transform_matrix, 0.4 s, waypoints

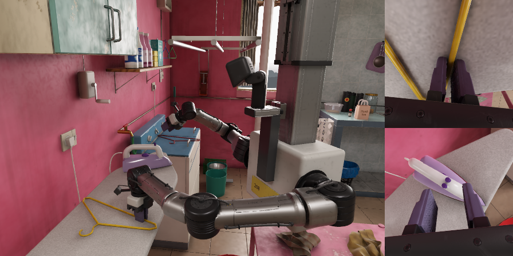R 299 -644 304, 54 -55 -63, -82 -53 -24, 38. L 524 -189 78, 0 0 -100, -77 -64 0, 11. Base. Camera 657 727 683, -34 -91 -26, -94 34 1
right matrix: 0.202 -0.816 0.542 0.299 -0.646 -0.527 -0.553 -0.644 0.736 -0.239 -0.633 0.304; gripper: 0.038
left matrix: 0.636 -0.771 0.002 0.524 -0.771 -0.636 0.001 -0.189 0.000 -0.002 -1.000 0.078; gripper: 0.011
base: 0.000 0.000 0.000

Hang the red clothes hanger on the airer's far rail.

left matrix: 0.636 -0.771 0.003 0.524 -0.771 -0.636 0.001 -0.189 0.001 -0.003 -1.000 0.083; gripper: 0.000
